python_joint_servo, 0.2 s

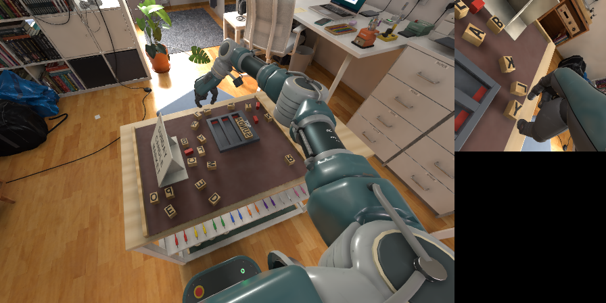R joints 79 27 -77 38 114 -73 -92, 709 -164 63, 20 0 -98, -3 100 -1, 22, tips 15 21 124, 15 73 125, 6 43 74, -10 40 66, -22 40 59. Torso joints 579. Base. Camera 123 -30 550, 54 -21 -81, -36 -93 0
arm.servo_j([1.378, 0.471, -1.352, 0.661, 1.994, -1.274, -1.609])
arm.gripper.move(0.022)
arm.move_thumb(0.015, 0.021, 0.124)
arm.move_index(0.015, 0.073, 0.125)
arm.move_middle(0.006, 0.043, 0.074)
arm.move_ring(-0.010, 0.040, 0.066)
arm.move_little(-0.022, 0.040, 0.059)
torso.move(0.579)
base.move(0.000, 0.000, 0.000)

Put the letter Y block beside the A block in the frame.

arm.servo_j([1.356, 0.460, -1.342, 0.635, 1.994, -1.268, -1.640])
arm.move_index(0.015, 0.072, 0.125)
arm.move_middle(0.006, 0.044, 0.074)
arm.move_ring(-0.010, 0.041, 0.065)
arm.move_little(-0.021, 0.040, 0.059)
